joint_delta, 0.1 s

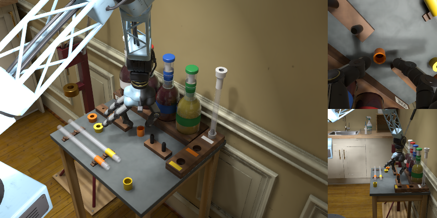R joints 20 53 24 104 -34 31 -94, 706 -2 70, -2 4 -100, -50 86 4, 43, tips 0 -34 176, 30 125 157, 0 32 178, -30 125 157. Torso joints 557. Camera -108 -548 935, 68 37 -63, 49 -87 1

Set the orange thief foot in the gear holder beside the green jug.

R500503500496500501499501t500500500i500500500m500500500r500500500
